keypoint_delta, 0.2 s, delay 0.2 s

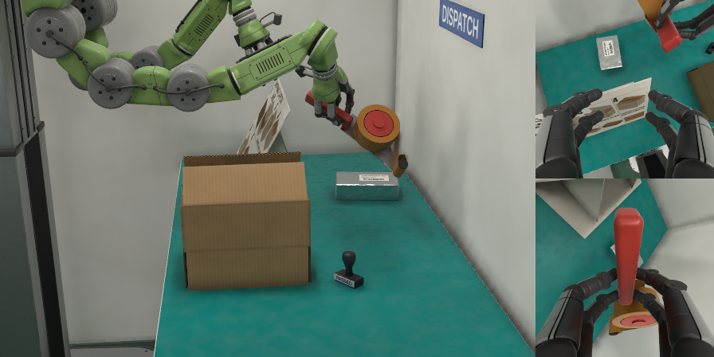R 160 491 1917, 23 81 55, 55 -57 61, 15, tips 18 -14 146, 18 17 146, -18 17 146, -18 -14 146. L 2 420 2067, 42 90 -12, -28 0 -96, 64, tips 18 40 147, 18 -40 147, -18 -40 147, -18 40 147. Base. Camera 765, -1 32 95, 100 2 0

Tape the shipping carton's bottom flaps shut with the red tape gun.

R524429538496440574492460538t500527485i500459475m500460475r500539475 L500500500498500496501500504t500499500i500499500m500500500r500500500 B500500500
